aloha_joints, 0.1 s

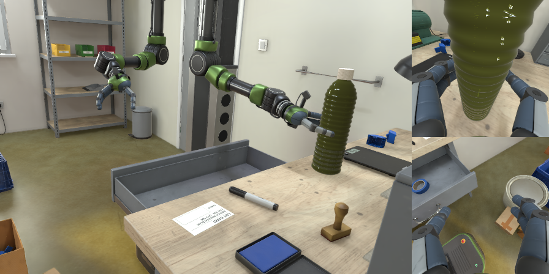R joints -22 -6 98 60 -85 33, 428 89 263, 41 65 -64, 84 -54 0, 111, tips 0 -65 146, 12 64 146, -12 64 146. L joints 102 -10 90 88 -30 4, 3 750 293, -37 91 -21, 93 37 0, 77, tips 0 48 145, 12 -47 147, -12 -46 147. Torso joints 816. Camera 889 1208 550, -60 -73 -32, -78 62 6
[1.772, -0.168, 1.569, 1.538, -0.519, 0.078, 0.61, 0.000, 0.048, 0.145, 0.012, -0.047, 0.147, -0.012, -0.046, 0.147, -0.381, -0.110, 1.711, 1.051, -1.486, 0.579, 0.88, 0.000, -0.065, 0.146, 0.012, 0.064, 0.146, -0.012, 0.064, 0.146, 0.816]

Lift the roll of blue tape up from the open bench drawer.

[1.774, -0.170, 1.575, 1.533, -0.521, 0.083, 0.49, 0.000, 0.040, 0.145, 0.012, -0.040, 0.147, -0.012, -0.040, 0.147, -0.381, -0.110, 1.711, 1.051, -1.486, 0.579, 0.88, 0.000, -0.065, 0.146, 0.012, 0.064, 0.146, -0.012, 0.064, 0.146, 0.816]
